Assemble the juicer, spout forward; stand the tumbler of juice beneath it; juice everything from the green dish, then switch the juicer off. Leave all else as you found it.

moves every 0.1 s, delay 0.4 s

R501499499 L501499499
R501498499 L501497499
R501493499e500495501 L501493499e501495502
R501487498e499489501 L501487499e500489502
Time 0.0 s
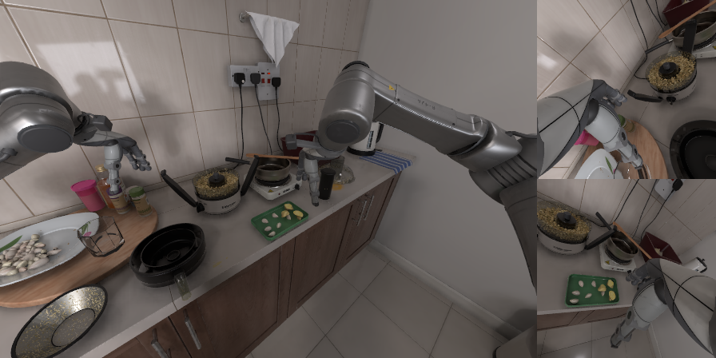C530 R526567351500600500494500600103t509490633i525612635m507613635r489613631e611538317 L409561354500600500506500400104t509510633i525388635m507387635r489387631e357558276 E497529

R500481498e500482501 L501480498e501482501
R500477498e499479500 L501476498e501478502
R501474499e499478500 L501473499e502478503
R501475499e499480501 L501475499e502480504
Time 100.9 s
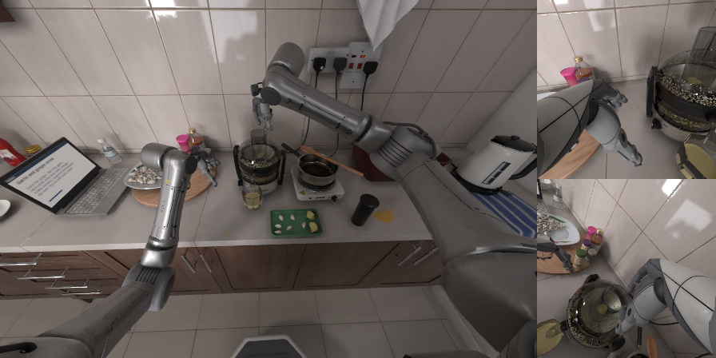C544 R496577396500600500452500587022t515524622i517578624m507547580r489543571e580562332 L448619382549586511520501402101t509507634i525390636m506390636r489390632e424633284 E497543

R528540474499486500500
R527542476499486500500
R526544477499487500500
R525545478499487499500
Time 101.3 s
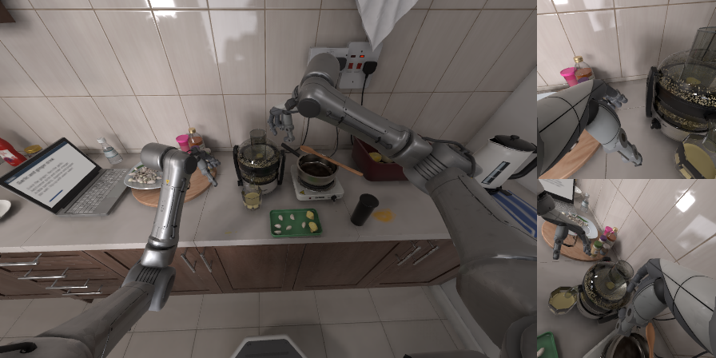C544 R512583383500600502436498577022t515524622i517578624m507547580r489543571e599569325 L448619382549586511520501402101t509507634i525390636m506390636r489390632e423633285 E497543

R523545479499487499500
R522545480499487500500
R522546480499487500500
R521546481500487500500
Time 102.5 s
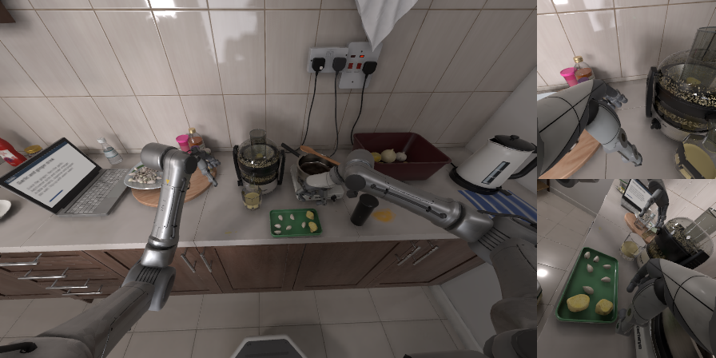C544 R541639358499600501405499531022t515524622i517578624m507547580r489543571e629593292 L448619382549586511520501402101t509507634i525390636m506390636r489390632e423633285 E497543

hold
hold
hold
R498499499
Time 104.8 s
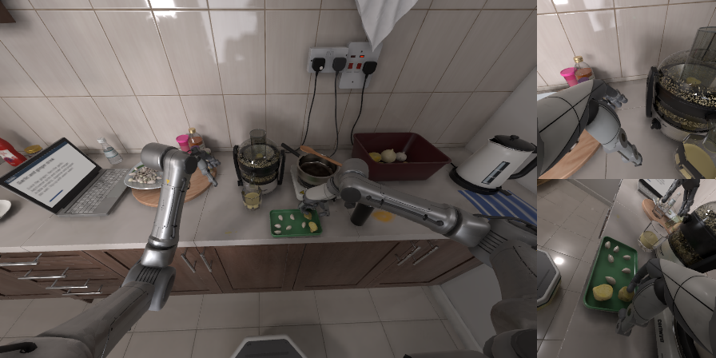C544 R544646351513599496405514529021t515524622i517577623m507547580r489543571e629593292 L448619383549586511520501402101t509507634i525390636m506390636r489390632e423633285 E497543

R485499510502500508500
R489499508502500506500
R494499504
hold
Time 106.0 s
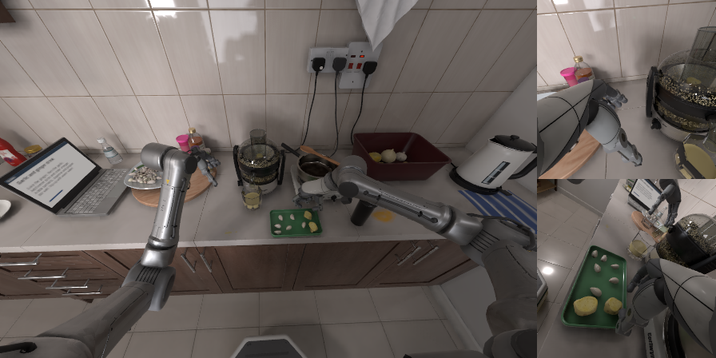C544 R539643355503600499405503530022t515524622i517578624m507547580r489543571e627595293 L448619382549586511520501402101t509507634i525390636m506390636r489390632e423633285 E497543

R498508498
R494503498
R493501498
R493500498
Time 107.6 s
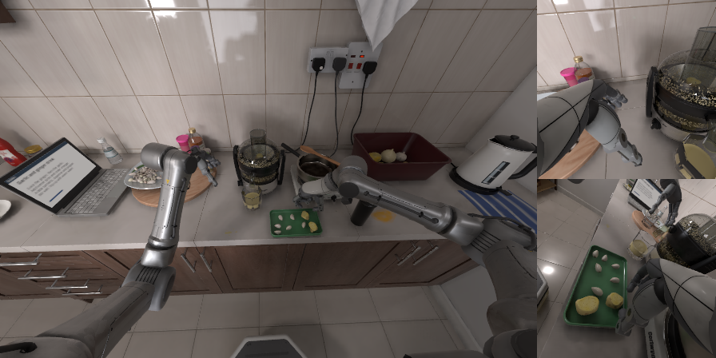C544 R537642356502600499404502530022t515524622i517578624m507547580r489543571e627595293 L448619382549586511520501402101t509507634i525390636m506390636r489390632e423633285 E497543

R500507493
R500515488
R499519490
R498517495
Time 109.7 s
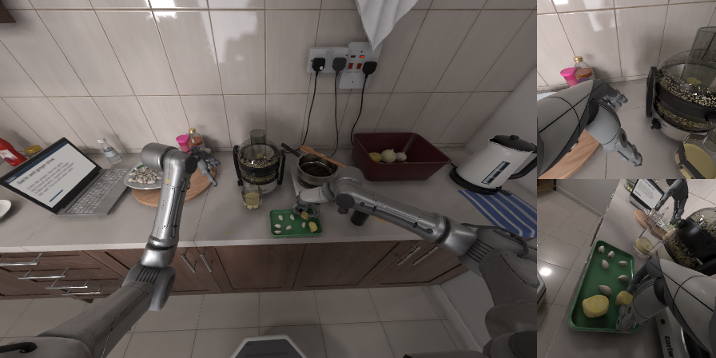C544 R536650354500600500404500530013t516530622i518571623m507547578r489543569e626600290 L448619383549586511520501402101t509507634i525390636m506390636r489390632e423633285 E497543

R500497499t500505498m500500497r500501497
R499492500
R497481502t500505499m500500497r500501498
R493470504500501500500t500503500i501497499m500501498r500502499
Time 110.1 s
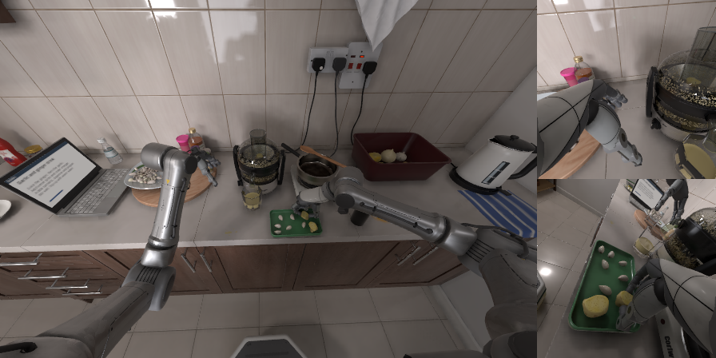C544 R536650354500600500404500530013t516530622i518571623m507547574r489543565e626600290 L448619383549586511520501402101t509507634i525390636m506390636r489390632e423633285 E497543

R487460510i500497499m500501501r500501501
R481454515499501500500t500503499r500500502
R478451518t500503499m500500503r500499502
R477450518500501500500
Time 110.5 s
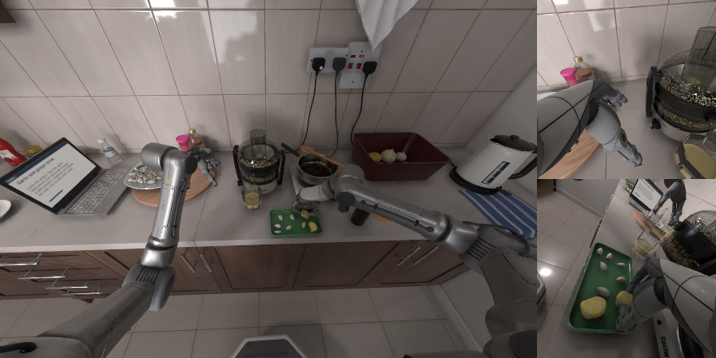C544 R536647354500600500404500530013t516530622i518571623m507547570r489544562e626599291 L448619383549586511520501402101t509507634i525390636m506390636r489390632e423633285 E497543

R477450518
R478450518500501500500
R478451519500502500500
R477451519
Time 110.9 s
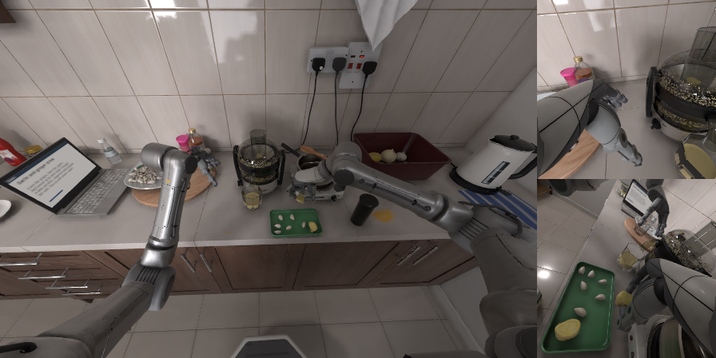C544 R529629360500600500405500531014t516529622i518571623m507548572r489545564e622591301 L448619383549586511520501402101t509507634i525390636m506390636r489390632e423633285 E497543

R476452520
R476453522501501501500
R475455523500502501500
R474458525500502500500
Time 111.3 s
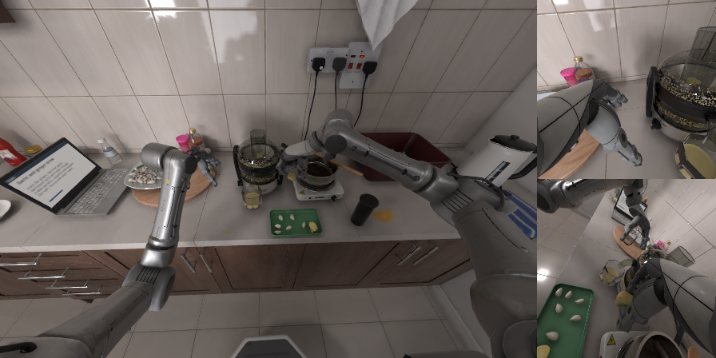C544 R520608368500600499406500533014t516529622i518571623m507548573r489545564e613581314 L448619382549586511520501402101t509507634i525390636m506390636r489390632e423633285 E497543

R471463530t500505499i501496499
R469471534501501500500t500505499i501495499m500500499
R469487537t500506498i501494498m500500498r500501499
R471503537501502500500t500506498m500500497r500501498
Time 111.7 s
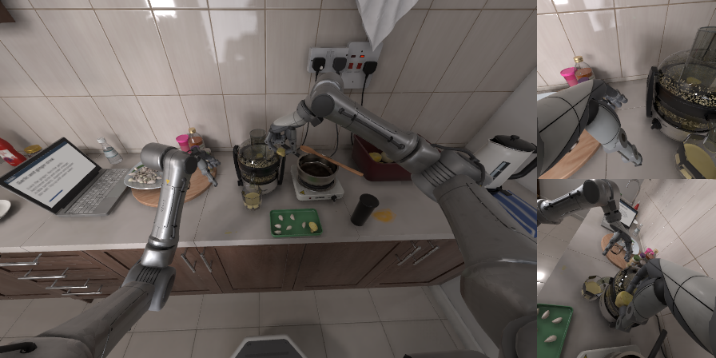C544 R510589378499600499406500534014t516529622i518571623m507548573r489545564e601570324 L448619382549586511520501402101t509507634i525390636m506390636r489390632e423633285 E497543

R480515529t500506499m500500497r500501498
R489520517t500504499i501496498
R497515506t500501500i500498500m500500501r500500501
Rt500499500i500501500m500500502
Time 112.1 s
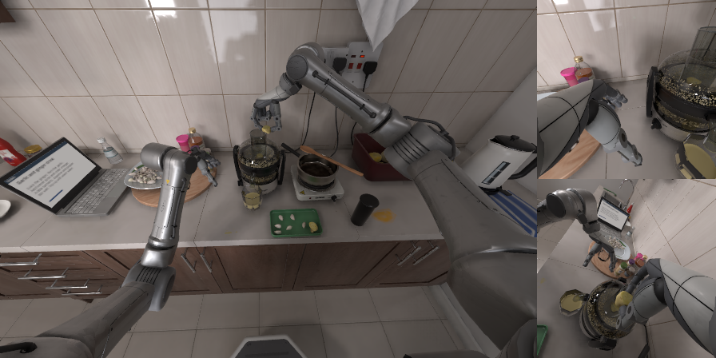C544 R497577392500600498407500535013t516530622i518571624m507548572r489545564e582559332 L448619382549586511520501402101t509507634i525390636m506390636r489390632e423633285 E497543

hold
R501499499t500499500i500501500
Ri500501500
Rt500497500i500503500
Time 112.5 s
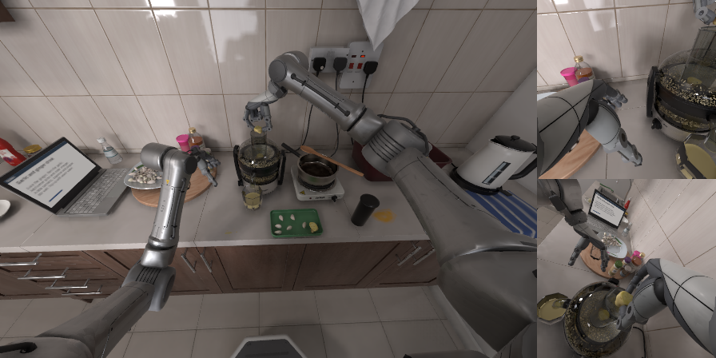C544 R491584401500600498407501537014t516529622i518571624m507548569r489546562e573560334 L448619382549586511520501402101t509507634i525390636m506390636r489390632e423633284 E497543

Rt499496500i499505500m500499503r500499503
Rm500499506r500498505
Rm500500506r500499505
Rm500500505r500499504
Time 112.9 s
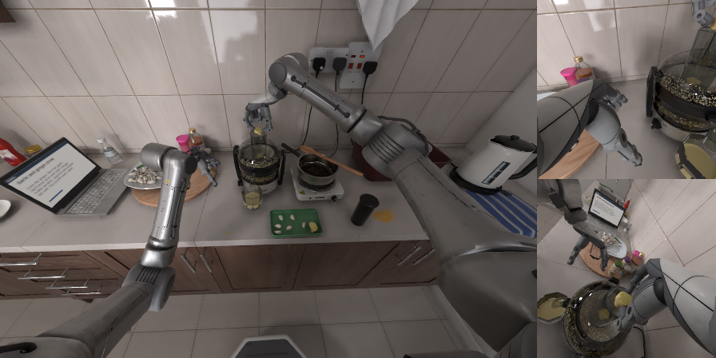C544 R491584401500600499407500537016t516528622i518573624m507548571r489546563e573560334 L448619382549586511520501402101t509507634i525390636m506390636r489390632e423633284 E497543

Rm500500503r500499503
Rm500500502
Rr500500501
Rm500500501
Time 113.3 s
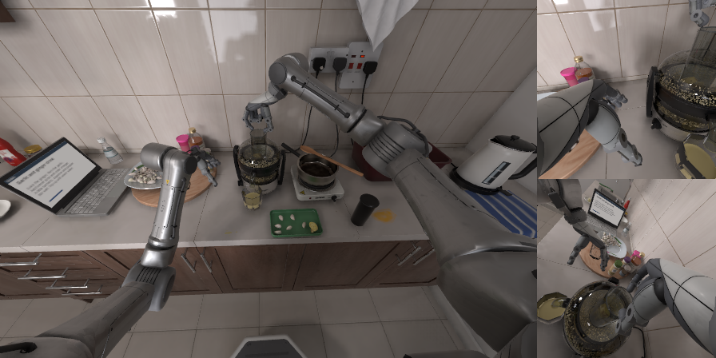C544 R491584401500600499407500537022t515524622i517578624m507547576r489544568e573560334 L448619382549586511520501402101t509507634i525390636m506390636r489390632e423633284 E497543

hold
hold
R501499498
R502499498
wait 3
R504487493500499500500t500502499i500498499
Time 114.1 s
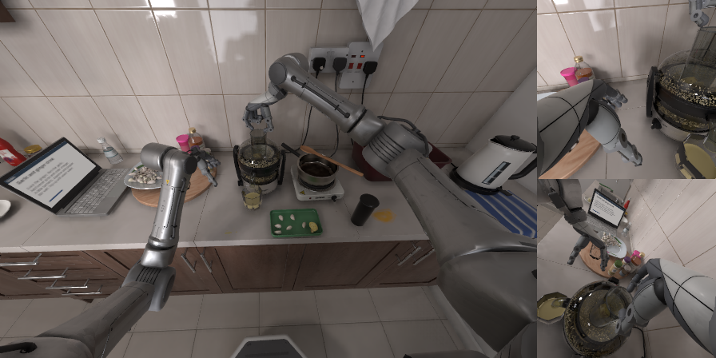C544 R491584401500600499407500537022t515524622i517578624m507547580r489543571e573560334 L448619382549586511520501402101t509507634i525390636m506390636r489390632e423633284 E497543

R510477485500498500500t501505499i501495499m500500498r500500498
R520478472500496500500t500502500i500498500m500501500r500500501e526494495
R530489461500495500500t500499500i500501500m500500501r500500501e540503490
R535505457500495500500m500500501e546515485
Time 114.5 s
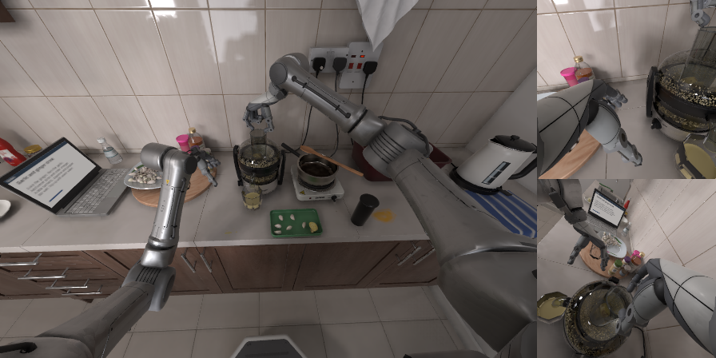C544 R491584401500600499407500537022t515524622i517578624m507547580r489543571e573561334 L448619382549586511520501402101t509507634i525390636m506390636r489390632e423633284 E497543

R535519458499494500500t500499500i500501500e544522482
R533529461499494500500e541524480
R531535464499494500500
R529538466499494500500
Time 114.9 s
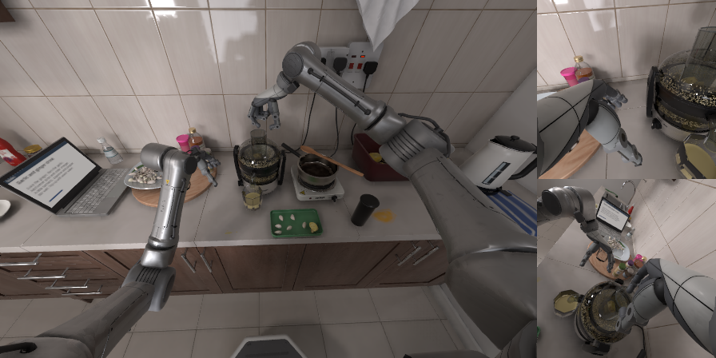C544 R499577391500600500405500533018t516526622i517575623m507547580r489543571e585559332 L448619382549586511520501402101t509507634i525390636m506390636r489390632e423633284 E497543

R528540468499494500500
R527542469499494499500
R527544470499494499500
R526545472499494500500
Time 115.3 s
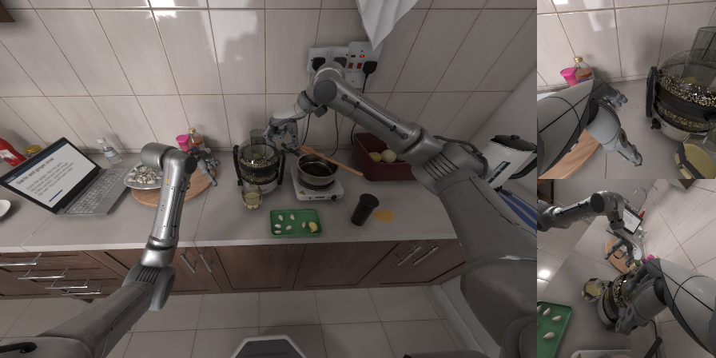C544 R512587375499600501403499525020t516525622i517576623m507547580r489543571e603569323 L448619382549586511520501402101t509507634i525390636m506390636r489390632e423633285 E497543

R525545473499494500500
R524545474499494500500
R523545475500495499500
R522546476500495499500
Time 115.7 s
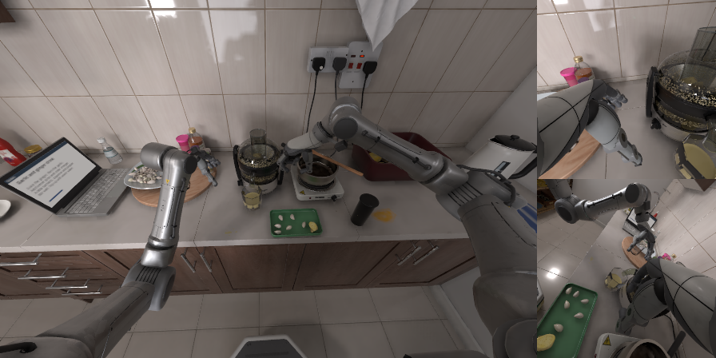C544 R524605362500600501401500516020t516525622i517576623m507547580r489543571e617579311 L448619382549586511520501402101t509507634i525390636m506390636r489390632e423633285 E497543

R521545477500494500500
R517538482500495500500
R511528488
R505515493
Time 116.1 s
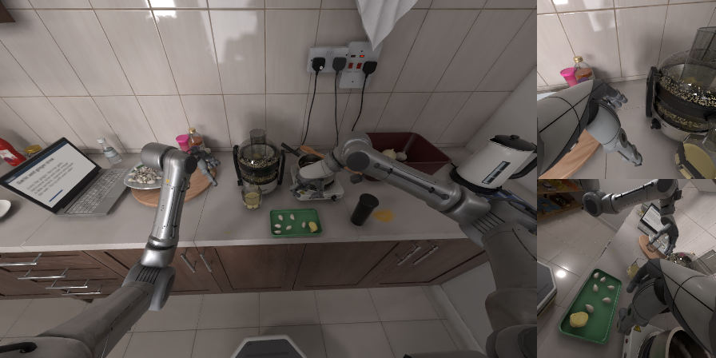C544 R534625352500600500400500508020t516525622i517576623m507547580r489543571e627588298 L448619382549586511520501402101t509507634i525390636m506390636r489390632e423633285 E497543

hold
R499499499500499500500
hold
R499499499
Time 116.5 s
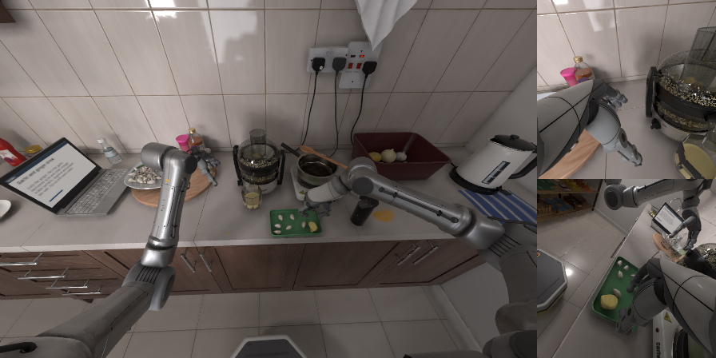C544 R542641345500600501400500502020t516525622i517576623m507547580r489543571e632593289 L448619383549586511520501402101t509507634i525390636m506390636r489390632e423633285 E497543

hold
hold
hold
R498499499
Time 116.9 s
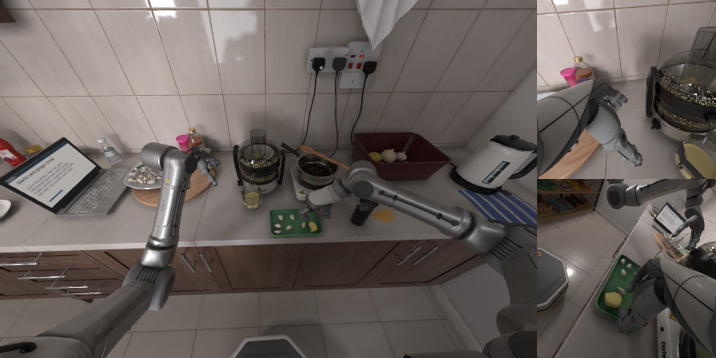C544 R542642344500600500400500501020t516525622i517576623m507547580r489543571e632593288 L448619383549586511520501402101t509507634i525390636m506390636r489390632e423633285 E497543

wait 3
R505500495500501496500
R511501490499501493500
R514502488499500491500
R514504488500500490500
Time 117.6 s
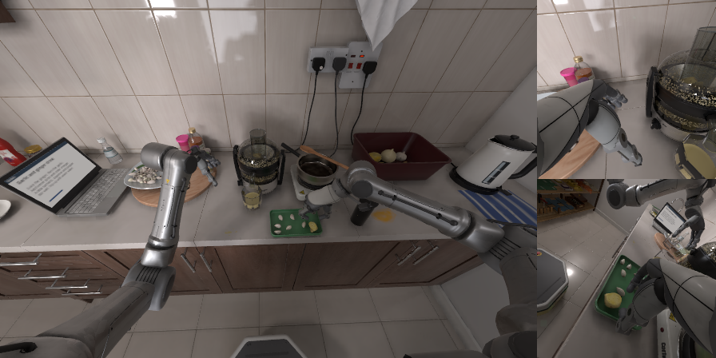C544 R542642344500600500400500501020t516525622i517576623m507547580r489543571e632594288 L448619383549586511520501402101t509507634i525390636m506390636r489390632e423633285 E497543

R509507491
R503510495500500497500
R495507501
R488502505
